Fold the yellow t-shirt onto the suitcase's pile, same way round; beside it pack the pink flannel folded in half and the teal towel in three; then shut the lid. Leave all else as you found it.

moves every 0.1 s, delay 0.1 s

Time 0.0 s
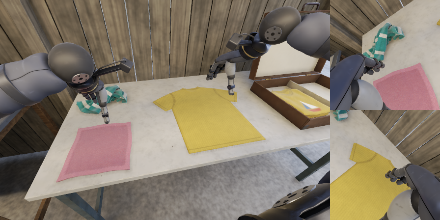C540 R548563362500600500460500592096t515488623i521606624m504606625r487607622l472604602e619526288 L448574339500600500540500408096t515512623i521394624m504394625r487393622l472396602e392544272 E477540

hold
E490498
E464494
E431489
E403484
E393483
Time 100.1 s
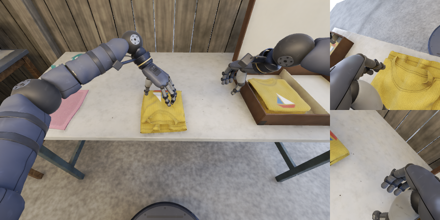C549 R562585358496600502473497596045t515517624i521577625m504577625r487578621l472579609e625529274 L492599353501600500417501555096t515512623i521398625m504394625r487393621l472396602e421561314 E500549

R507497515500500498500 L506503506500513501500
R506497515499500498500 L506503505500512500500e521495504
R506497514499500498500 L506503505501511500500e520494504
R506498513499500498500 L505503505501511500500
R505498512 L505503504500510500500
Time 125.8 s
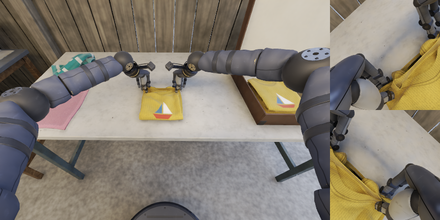C549 R512617389489599490473507596004t517534625i522553627m508553626r487547622l472549609e577542315 L475617388511599490474493404002t516465625i522448626m501448626r488452622l472451609e410565310 E500549

hold
hold
hold
R501498499501500500500 L499498499502500499500e494497498
R500491499503500501500 L499491499504500499500e491493497
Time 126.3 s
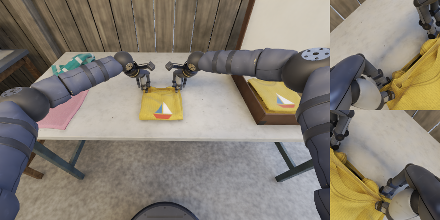C549 R513616389489599491473506596004t517534625i522553627m508553626r487547622l472549609e577541315 L475616388511599491474494404003t517465625i522448626m507448627r488452622l472451609e409564309 E500549

R500486498505500502500m497485492 L499485498505500498500
R500481497506500502500 L500481497506499498500
R501480496506501501500e507482494 L500480496506499498500
R500479496506501501500e506481494 L500479496505500499500
R500479495505500501500i496473487e507482493 L500478495504500500500
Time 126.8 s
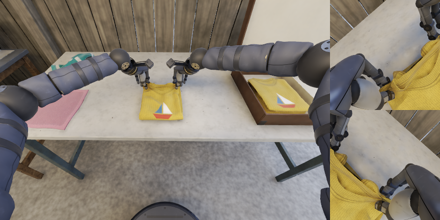C549 R513607388487599500474497596004t517534625i522553627m508553627r487547622l472549609e582533312 L475608387514599500475504403003t517465625i522448626m508447627r488452622l472451609e403560307 E500549

R500477493504500500500e508485493 L500478494504500500500
R500477491504500500500e509485492 L500477491505500500500
R500476489505500500500t504542477e509484491 L500475489505500500500
R500476488505501500500e509484490 L499476488505499500500
R500476487505501500500e510485490 L500476487505499500500
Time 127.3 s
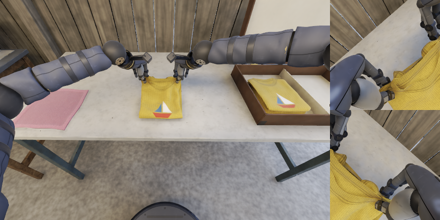C549 R513595383486599509474488596004t517535625i522554627m509553627r487547622l472549609e586525307 L475595383514599509475512404003t517465625i522448626m508447627r488452622l472451609e398556304 E500549

R500476486505500500500e510485489 L500477486504500500500
R501477484504500500500 L500478484504500500500
R500479481504500500500 L500478482505500500500
R500479480504500500500 L500479480505500500500
R500480479504500500500 L500480478504500500500
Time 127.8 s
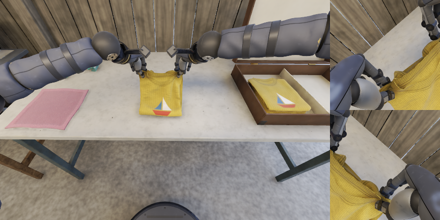C549 R513581374486597519475478594004t517535624i522554627m509554627r487547622l472549609e592518301 L475581373514597519476522405003t517465625i522447626m508447627r488452622l472451609e393552300 E500549

R500480478505501500500 L500480478504500500500
R500480479505500500500e508487488 L500479479504500500500
R500479481504500500500 L500479481504500500500
R500478482504500500500 L500478482504500500500
R500478482504500500500 L500478482504500500500
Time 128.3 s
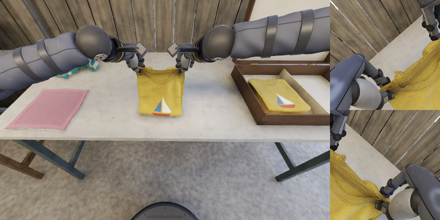C549 R513571364486595526475471592004t517535624i522554627m509554627r487547622l472549609e597512294 L475571363514596526476529407003t517465625i522447626m508447627r488452622l472451609e389548297 E500549

R500478484504500500500 L500477484504499500500e496487495
R500477486504501500500 L500478487504499500500
R500477491503501500500 L500478491504500500500
R500478496503500500500e500489490 L500478495503500500500
R500479498 L500479498502500500500
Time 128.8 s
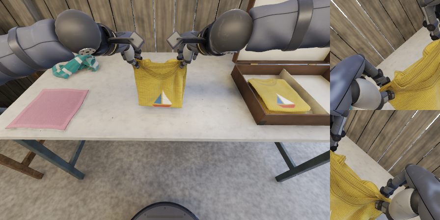C549 R513559358486593533476464590004t517535624i522554627m509554627r487547622l472549609e600507289 L475559357514593534477536410003t517465625i522447626m508447627r488452622l472451609e387542295 E500549

R500480499502500500500 L500479499502500500500
R500480500 L500480500
R500481500502500500500 L500481500501500500500
R500483500 L500483500502500500500
R500484500 L500485500
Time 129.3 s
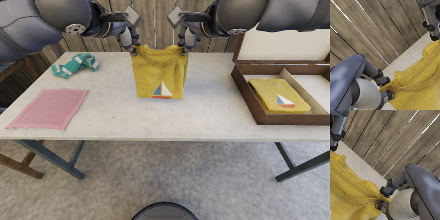C549 R513547357486592537476461589004t517535624i522554627m509554627r487547622l472549609e600503285 L475547356513592537477539411003t517465625i522447626m508447627r488452622l472451609e389538295 E500549

R500490500501500500500 L500490500
hold
hold
hold
hold
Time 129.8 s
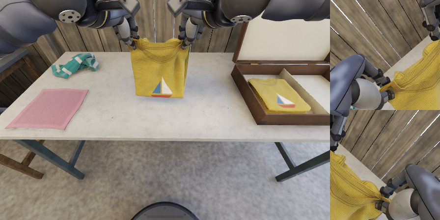C549 R513544357486592537476460589004t517535624i522554627m509554627r487547622l472549609e600503285 L475545356513592537477539411003t517465625i522447626m508447627r488452622l472451609e389537295 E500549

hold
hold
hold
hold
B500500498
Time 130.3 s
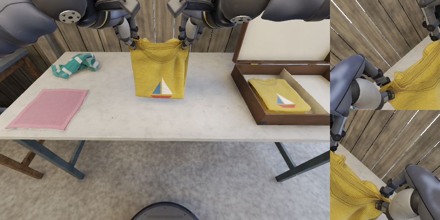C549 R513545357486592537476460589004t517535624i522554627m509554627r487547622l472549609e600503285 L475545356513592537477539411003t517465625i522447626m508447627r488452622l472451609e389537295 E500549

B500500494
B500500487
B500500479
B500500472
B500500465
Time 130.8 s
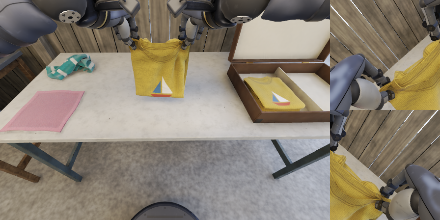C549 R513545357486592537476460589004t517535624i522554627m509554627r487547622l472549609e600503285 L475545356514592537477539411003t517465625i522447626m508447627r488452622l472451609e389537295 E500549

R502499499 L501499500 B500500459
B500500452
R501500500 B500500447
R501500500500501500500 L501500500 B500500441
L501500500 B500500436
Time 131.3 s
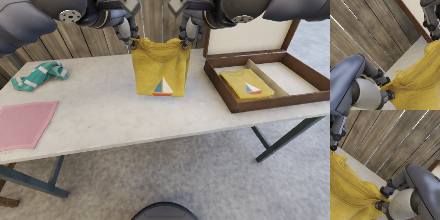C549 R513545357486592537476460589004t517535624i522554627m509554627r487547622l472549609e601503282 L475544356514592537477539411002t517465625i522447626m508447627r488452622l472451609e391537298 E500549

Rm496483491 B500500432
L501500499 B500500428
B500500425
B500500421
B500500419
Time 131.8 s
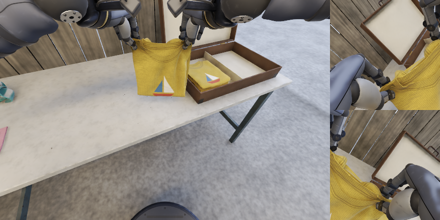C549 R513544357486592537477460589004t515535624i522554627m508555628r487547622l472549609e600503284 L476545356514592537477539411002t518465625i522447626m508447627r488452622l472451609e389537295 E500549

B500500417
B500500417
B500500416
Lt503457476 B500500416
B500500417
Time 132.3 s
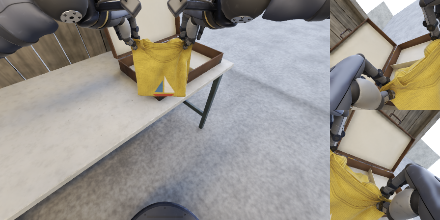C549 R513544357486592537477460589004t514535624i522554627m508555628r487547622l472549609e600503284 L476545356513592537477539411002t518465625i522447626m508448627r488452622l472451609e389537295 E500549

B500500419
B500500421
B500500424
B500500428
B500500432
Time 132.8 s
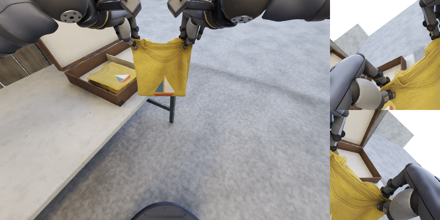C549 R513544357486592537477460589004t513536624i522554627m508555628r487547622l472549609e602503282 L475545356513592537477539411002t519465625i522447626m507448626r488452622l472451609e391537298 E500549

B500500436
B500500441
B500500446
B500500452
Rt508541478 B500500459
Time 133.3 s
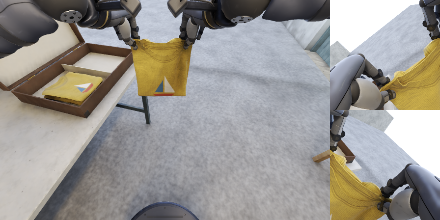C549 R513544357486592537477460589004t512536624i522553627m508556628r487547622l472549609e601503283 L475545356513592537477539411002t519465625i522447626m507448626r488452622l472451609e391537297 E500549

R499500500 B500500466
B500500472
L498500500e499497498 B500500479
B500500486
R499500500 L498499499 B500500493
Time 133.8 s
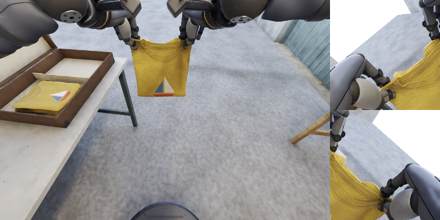C549 R513545357486592537477460589004t511536624i522553626m508556628r487547622l472549609e600503284 L475545356513592537477539411002t519465625i522447626m507449626r488452622l472451609e389536295 E500549

B503500498
B509500501
R500500501 B516500501
B524500501
B532500501
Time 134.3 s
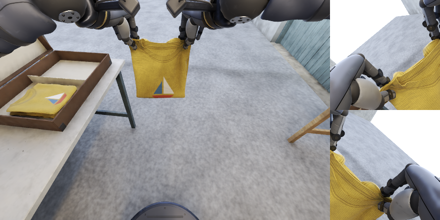C549 R513544357486592538477460589004t511536624i522553626m508556628r487547622l472549609e599503285 L475544356513592537477540411002t519465625i522447626m507449626r488452622l472451609e389536295 E500549

L500501502 B539500501
B545500500
B551500500
B557500500
B561500501
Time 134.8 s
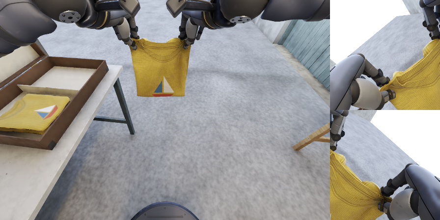C549 R513544357486592537477460589004t511536624i522553626m508556628r487547622l472549609e599503285 L475544356513592537477540411002t519465625i522447626m507449626r488452622l472451609e389536295 E500549

B565500501
B567500501
R500500500 B570500501
B571500501
B571500501
